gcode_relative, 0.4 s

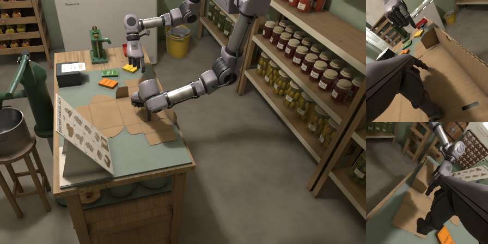R 351 -214 905, 1 3 -100, 2 100 3, 40, tips 15 8 120, 24 82 117, 5 43 74, -11 40 66, -27 37 59. L 378 25 825, 1 -1 -100, -14 99 -2, 72, tips 15 14 122, 26 -103 125, 5 -43 75, -11 -40 66, -27 -38 60. Base. Camera 589 1114 1726, -26 -71 -66, -95 30 6

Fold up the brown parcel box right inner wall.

T1 G91 G1 X1.2 Y-11.9 Z-7.9 A3.2 B0.1 C-0.8 S28.5
T1 M100 (thumb) 0.2 5.5 -1.8
T1 M100 (index) -0.8 -4.9 -2.6
T2 G91 G1 X0.0 Y0.0 Z0.0 A0.0 B0.0 C0.0 S57.2
